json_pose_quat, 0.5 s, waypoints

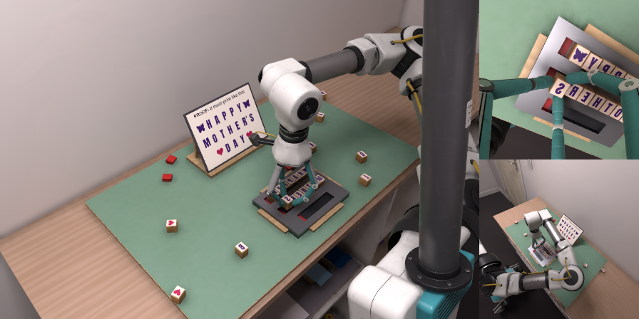R 430 -99 54, 2 -3 -100, -2 -100 3, 20, tips 0 -14 197, 16 7 199, -16 7 198. Base. Camera 17 447 780, 54 -52 -66, -69 -72 0
{"arm": {"position": [0.430, -0.099, 0.054], "rotation": [0.016, 1.000, -0.012, 0.008], "gripper": 0.020, "thumb": [0.000, -0.014, 0.197], "index": [0.016, 0.007, 0.199], "middle": [-0.016, 0.007, 0.198]}, "base": [0.000, 0.000, 0.000]}

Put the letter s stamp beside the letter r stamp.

{"arm": {"position": [0.430, -0.101, 0.040], "rotation": [0.017, 1.000, -0.012, 0.009], "gripper": 0.005, "thumb": [0.000, -0.011, 0.196], "index": [0.003, 0.005, 0.195], "middle": [-0.003, 0.004, 0.194]}}
